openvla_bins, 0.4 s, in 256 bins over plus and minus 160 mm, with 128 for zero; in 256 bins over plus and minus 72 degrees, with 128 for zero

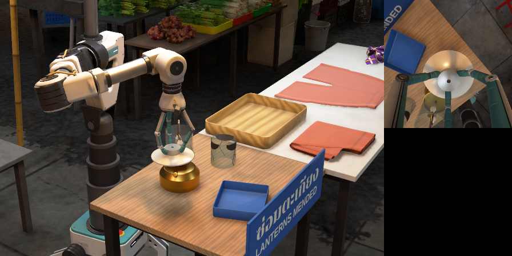R -63 68 1925, 0 91 42, -96 -11 26, 47, tips 0 -28 199, 26 16 199, -26 16 199. Base. Camera 1092, 0 -91 -42

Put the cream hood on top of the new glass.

133 57 151 128 128 128 47 128 128 128 128 128 128 128 128 128 128 128 128
